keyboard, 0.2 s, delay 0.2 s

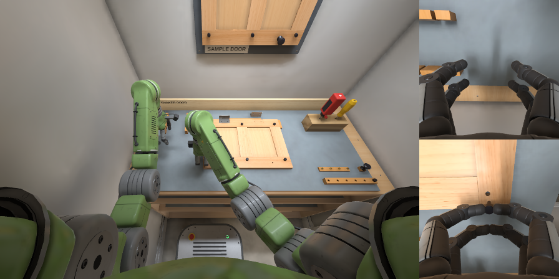R -32 648 333, 1 100 0, 0 0 -100, 8, tips 18 -12 130, 18 12 130, -18 6 130, -18 -5 130. L -216 603 430, 0 100 0, 0 0 -100, 69, tips 19 42 147, 18 -43 146, -18 -43 147, -18 42 146. Base. Head 0 56. Camera 705, 0 83 56, 100 0 0

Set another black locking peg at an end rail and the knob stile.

R> x8
